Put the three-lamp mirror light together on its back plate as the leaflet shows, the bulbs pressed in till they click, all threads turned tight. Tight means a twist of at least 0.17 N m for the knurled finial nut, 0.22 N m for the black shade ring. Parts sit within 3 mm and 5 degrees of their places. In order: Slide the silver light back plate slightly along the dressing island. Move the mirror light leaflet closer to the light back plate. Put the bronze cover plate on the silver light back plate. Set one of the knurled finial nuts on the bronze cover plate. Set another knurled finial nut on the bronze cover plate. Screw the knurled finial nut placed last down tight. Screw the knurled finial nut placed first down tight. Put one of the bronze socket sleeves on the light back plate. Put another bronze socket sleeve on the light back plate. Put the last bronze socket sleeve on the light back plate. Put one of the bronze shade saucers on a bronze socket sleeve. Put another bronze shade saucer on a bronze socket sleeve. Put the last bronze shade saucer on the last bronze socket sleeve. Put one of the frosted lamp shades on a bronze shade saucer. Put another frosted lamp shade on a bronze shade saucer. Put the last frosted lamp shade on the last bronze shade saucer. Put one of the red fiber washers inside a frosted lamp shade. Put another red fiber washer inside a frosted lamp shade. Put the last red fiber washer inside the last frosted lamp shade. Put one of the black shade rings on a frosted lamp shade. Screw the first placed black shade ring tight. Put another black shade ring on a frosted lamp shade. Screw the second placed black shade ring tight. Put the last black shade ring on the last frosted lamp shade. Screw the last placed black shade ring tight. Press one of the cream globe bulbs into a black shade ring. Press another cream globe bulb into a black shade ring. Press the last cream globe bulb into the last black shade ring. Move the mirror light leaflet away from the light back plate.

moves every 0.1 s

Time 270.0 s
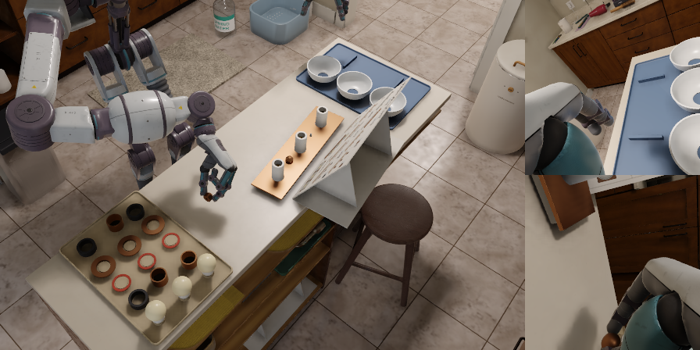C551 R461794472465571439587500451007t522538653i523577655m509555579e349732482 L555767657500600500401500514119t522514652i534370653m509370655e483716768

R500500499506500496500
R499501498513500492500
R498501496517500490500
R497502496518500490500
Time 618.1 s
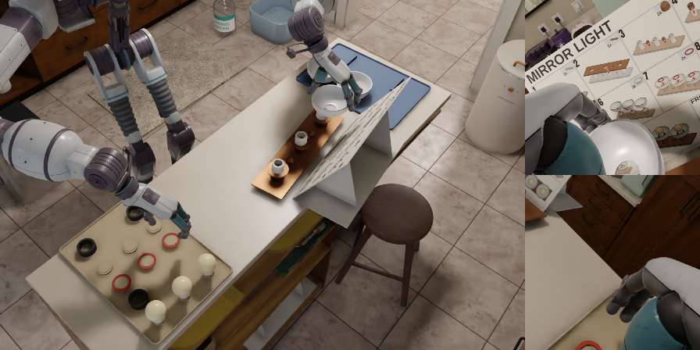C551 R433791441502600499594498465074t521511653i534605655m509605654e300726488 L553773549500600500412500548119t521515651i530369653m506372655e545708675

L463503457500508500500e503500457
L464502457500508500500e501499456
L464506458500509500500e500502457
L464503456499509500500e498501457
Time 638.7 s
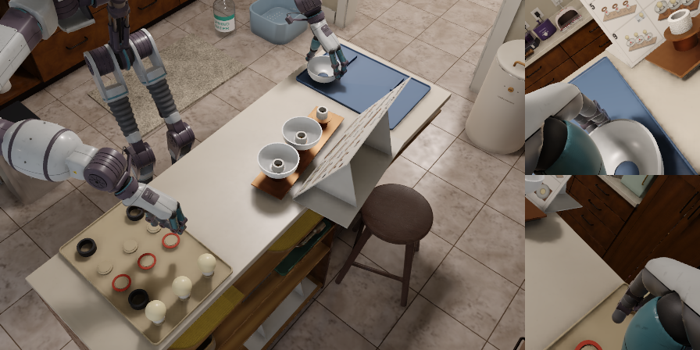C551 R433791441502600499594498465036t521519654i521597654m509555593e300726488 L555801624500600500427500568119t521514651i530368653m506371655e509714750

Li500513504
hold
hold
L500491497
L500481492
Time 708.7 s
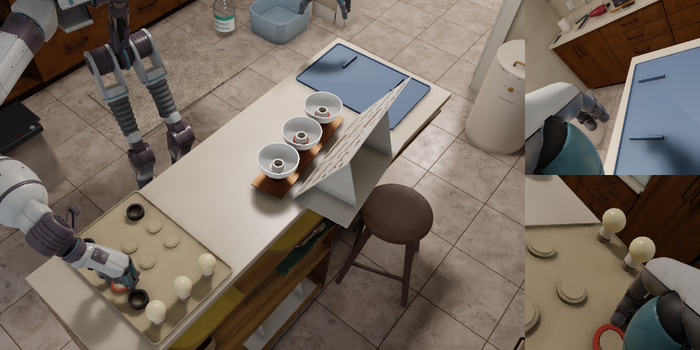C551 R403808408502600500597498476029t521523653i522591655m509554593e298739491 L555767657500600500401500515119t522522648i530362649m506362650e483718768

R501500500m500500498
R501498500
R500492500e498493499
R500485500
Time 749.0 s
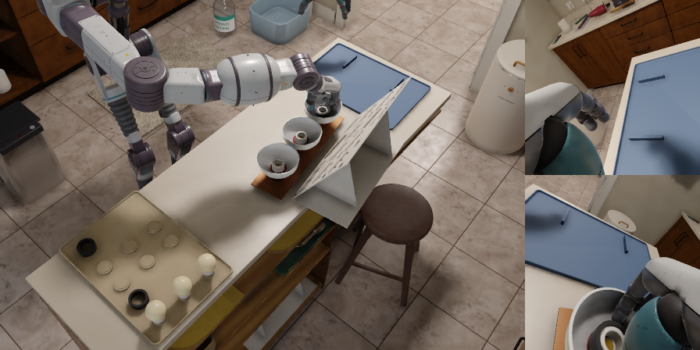C551 R549791558500600499584500554034t521520653i521596655m509554593e421726512 L555767657500600500401500515119t522522648i530362649m506362650e483718768

R501500500501464501500
R501499501501462501500t500502500i500497500
R501500501500460501500t500505500i500494500
R501500500499459500500t500505500i501494500e541496550
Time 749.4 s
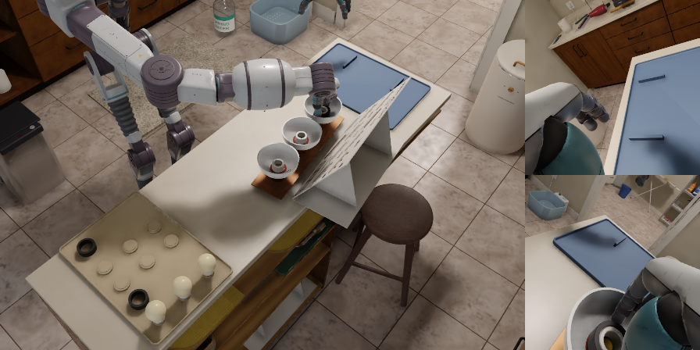C551 R550791557501600500540500592031t521522653i522593655m509554593e432732524 L555767657500600500401500515119t522522648i530362649m506362650e483718768

R501500501499474501500t500505500i501496500
R501499501499505501500t500502499i501496499e498494496
R499500500499530502500t500506499i501494499m500500498e473495463
R497500499500540501500t500511498i500491498m500499496
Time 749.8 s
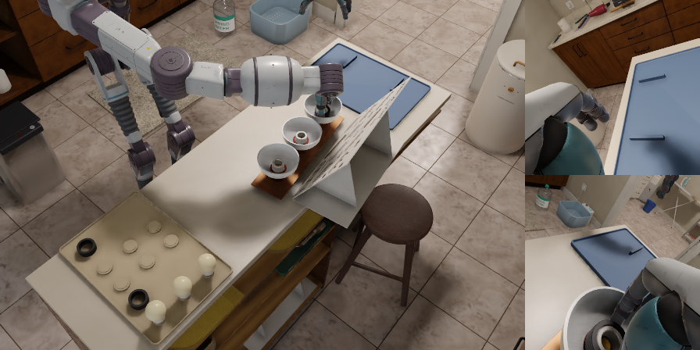C551 R550792558500600499536501593029t521522653i523589655m509554592e434730526 L555767657500600500401500515119t522522648i530362649m506362650e483718768

R497500499501540500500t502510499e467489459
R499499500501539499500t503510499i501490498m500500496
R499499501501536499500m500500496
R499499501500533499500m500500496e486471483
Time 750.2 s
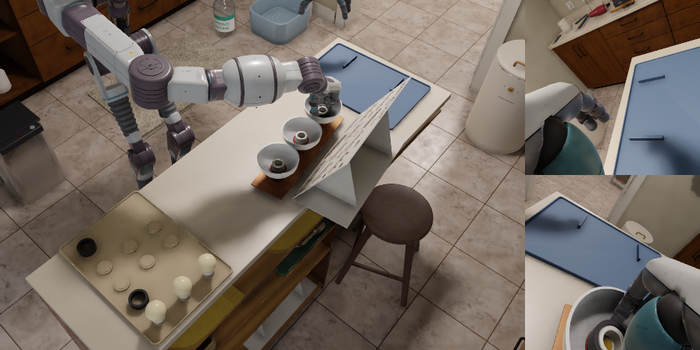C551 R550792557500600499579501561027t520523653i522589654m509554587e423724512 L555767657500600500401500515119t522522648i530362649m506362650e483718768

R499499501500530499500m500500496
R499499501500530499500
R498500502501530500500t503509499i501490499m500500496e497483496
R499499502500530500500e497503498
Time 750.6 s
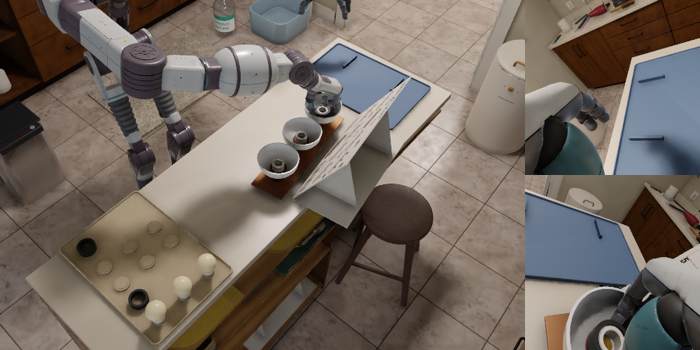C551 R550792557500600499596500528027t520524653i522589654m509554583e421713510 L555767657500600500401500515119t522522648i530362649m506362650e483718768

R499500502500530500500e498520499
R499500502500535500500t504508499m500501498e501535504
R500500503499544500500e507553514
R500500502499551500500e517546525
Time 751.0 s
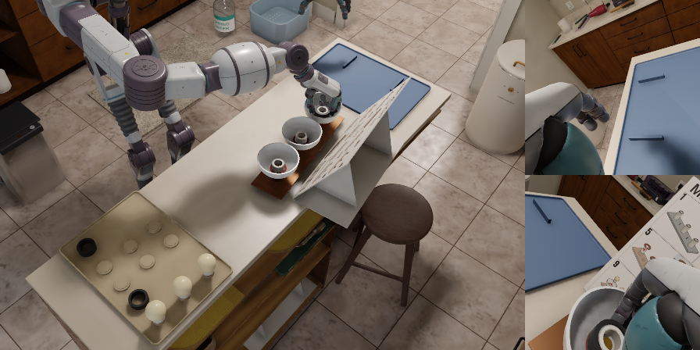C551 R550792557499600501596501473028t521524653i522590655m509555579e421727511 L555767657500600500401500515119t522522648i530362649m506362650e483718768

R500500503499555500500
R501500503498556500500
R501500503498556501500e540498546
R502499502498556501500t501504500i500494499m500501500e541494551
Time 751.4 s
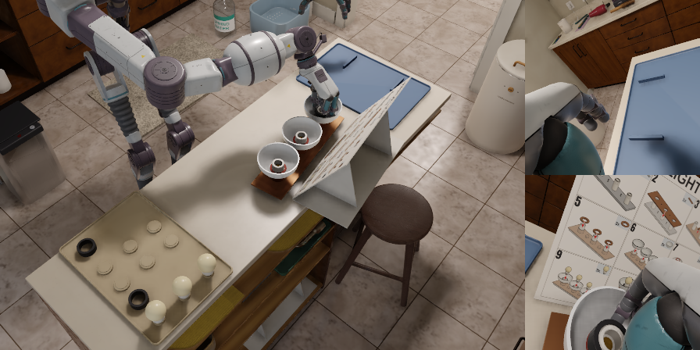C551 R549792557500600502550502413028t521524653i522590655m509555579e432734525 L555767657500600500401500515119t522522648i530362649m506362650e483718768

R502499502498556501500t500501500i500499500m500501500
R502499502498546501500t501500500i500501500m500499500e532497551
R501500502497525501500t501500500i500501500m500499500
Rt501499500
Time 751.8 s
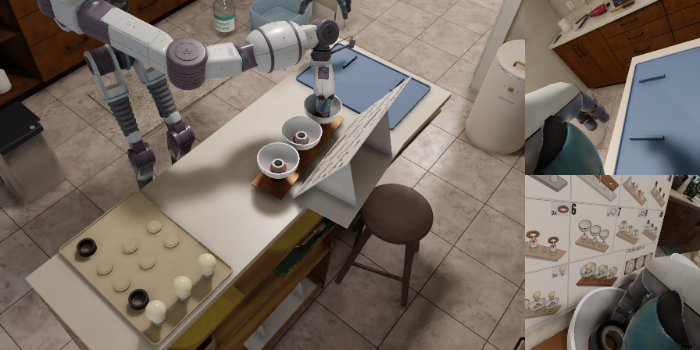C551 R550792557500600501492501400030t521523653i522593655m509554579e444733543 L555767657500600500401500515119t522522648i530362649m506362650e483718768

R499500500499502500500t500498500i500499500
Rt500495500i499503500
hold
Rt500498500i499503500
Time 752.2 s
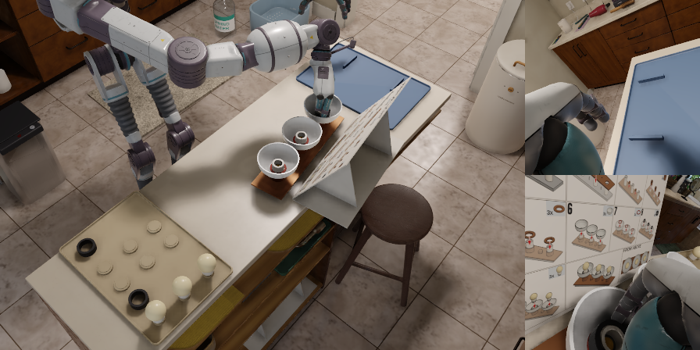C551 R549792557500600500490500400034t521520653i521595655m509554579e445733543 L555767657500600500401500515119t522522648i530362649m506362650e483718768

Ri500501500m500500501
hold
R500500499500490500500
R501501500500468500500t501500500e482494466
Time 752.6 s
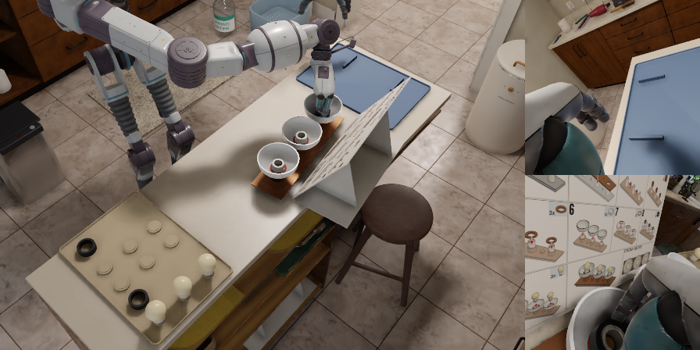C551 R550792558500600500495500400035t521520653i521596655m509554580e444733542 L555767657500600500401500515119t522522648i530362649m506362650e483718768

R500501499500451500500
R498501499500444500500t500498500e464490445
R498501499501443500500
R499500500502443499500e461493453
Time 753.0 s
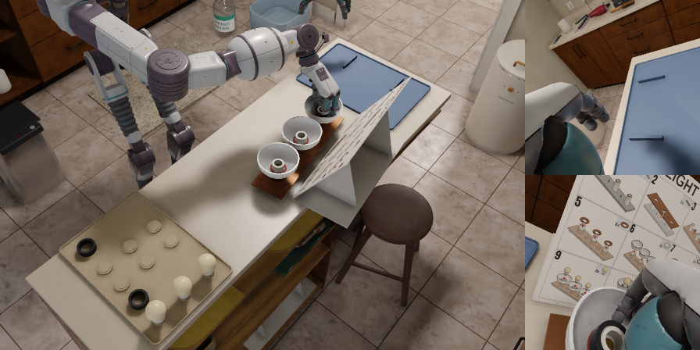C551 R550792557499600498564499423034t522520653i521595655m509554580e432729523 L555767657500600500401500515119t522522648i530362649m506362650e483718768

R499501501503444499500i500501499
R499500500502448499500e472484469
R499501500502452499500i500501500e483465479
R500499498502459499500e490464487
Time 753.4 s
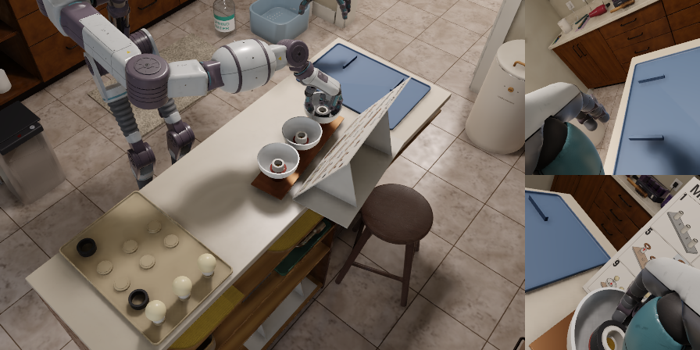C551 R550792558499600498599500487034t522520653i521595654m509554580e421721511 L555767657500600500401500515119t522522648i530362649m506362650e483718768

R501499498503465499500e494480493
R501500499503469500500t499500500i500501500m500500504
R501500499502470500500
R500501499502469500500t500501500m500500506
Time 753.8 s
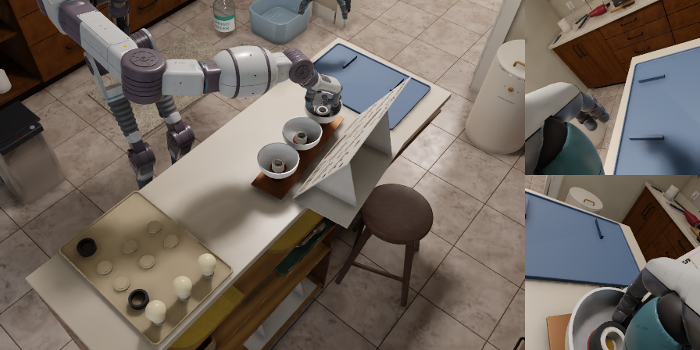C551 R550792558500600499596501528035t521519653i521596655m509554582e420719510 L555767657500600500401500515119t522522648i530362649m506362650e483718768

R500500499501469500500e505526508
R500500500501469500500
R501500501501467500500
R501501501501463500500i500499500m500500503e524518528
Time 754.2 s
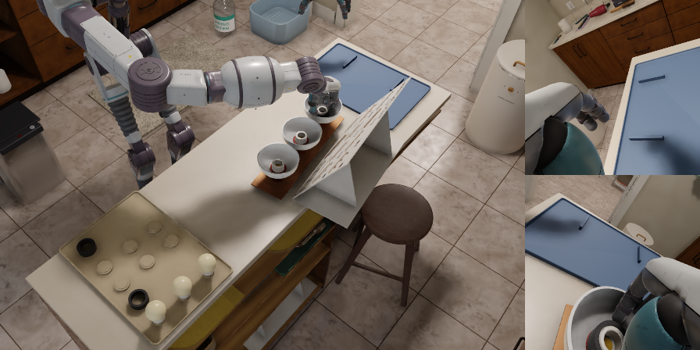C551 R550792557501600499570500571035t521520653i521597655m509554587e424729514 L555767657500600500401500515119t522522648i530362649m506362650e483718768

R501500501500461501500m500500506
R501500500500461501500t500504500i500496500
R500501501500463501500i500495500
R500501501499465501500t500504500i501495500
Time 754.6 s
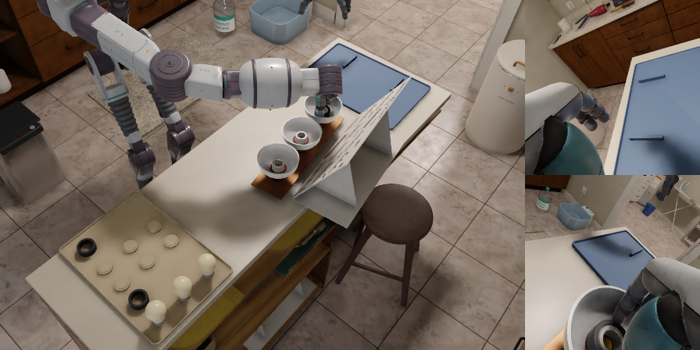C551 R550792557501600501523499597031t521522653i521593655m509554592e437732530 L555767657500600500401500515119t522522648i530362649m506362650e483718768

R500499501499482501500t500499500i500499500
R500499501499509502500t500503500i500496500m500500499e493497489
R499500499499529502500t500508499i501493499m500500496
R498499499500536501500t501510499i501492499e464497451
